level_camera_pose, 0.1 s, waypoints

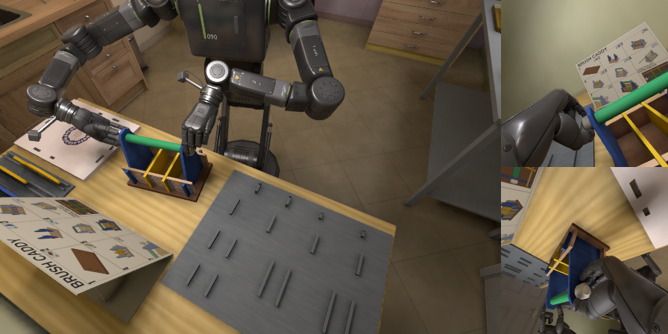R -414 545 494, 96 -1 -27, 7 98 19, 37, tips 15 20 124, 22 71 126, 4 73 125, -12 70 122, -28 71 109. L -183 535 436, -25 90 -36, 24 42 88, 14, tips 15 -25 124, 15 -64 125, 7 -45 63, -10 -43 56, -22 -42 51. Base. Camera 720, -1 82 57, 100 1 0
R397636374596499473507598519037t500500500i500500500m500500500r500500500l500500500 L454634359475590464524542588014t500500500i500500500m500500500r500500500l500500500 B500500500

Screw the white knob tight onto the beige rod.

R396636374596499472494597476040t500499500i500502500r500504500l500504500 L454634359476590463524543587001t501480494i503521492 B500501500
